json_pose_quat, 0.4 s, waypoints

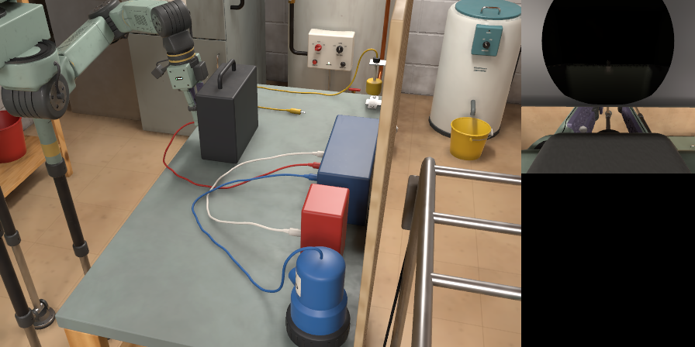R 556 149 62, 18 0 -98, 1 -100 0, 12. Base. Camera 1033 -942 694, -24 79 -56, 96 27 -2
{"arm": {"position": [0.556, 0.149, 0.062], "rotation": [0.000, -0.996, -0.003, -0.093], "gripper": 0.012}, "base": [0.000, 0.000, 0.000]}

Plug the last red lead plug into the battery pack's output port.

{"arm": {"gripper": 0.029}}
